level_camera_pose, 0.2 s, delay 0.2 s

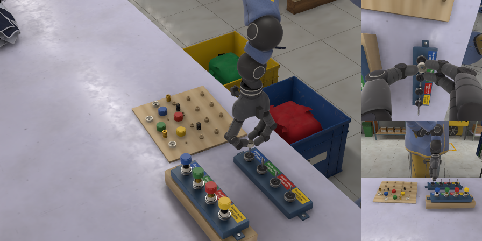R 149 1133 1309, 1 100 0, 87 -1 50, 12, tips 0 -19 159, 15 16 161, -15 15 160. Base. Camera 2124, -3 62 78, 100 4 0
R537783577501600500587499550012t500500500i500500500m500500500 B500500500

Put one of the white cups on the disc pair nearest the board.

R537788577501600500587499550000t500501500i500497499m500498499
